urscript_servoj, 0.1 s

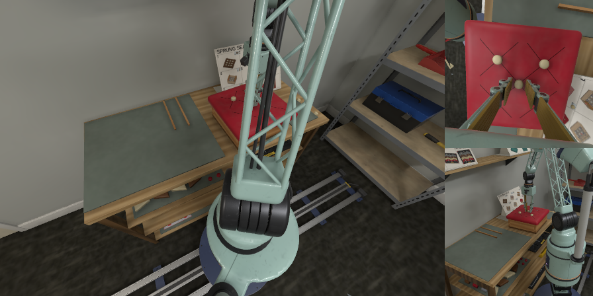R joints 66 20 129 0 31 -124, 254 -498 169, 0 0 -100, 85 -53 0, 40. Torso joints 108. Base. Head -58 54. Camera 19 148 687, 31 -50 -81, -85 -53 0
servoj([1.1482, 0.3556, 2.2519, -0.0015, 0.5358, -2.1591])
rq_move(197)
set_torso([0.108])
set_base([0.000, 0.000, 0.0000])
set_head([-1.0116, 0.9437])

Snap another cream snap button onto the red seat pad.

servoj([1.1508, 0.3393, 2.2395, -0.0013, 0.5641, -2.1618])
set_base([0.000, 0.000, 0.0001])
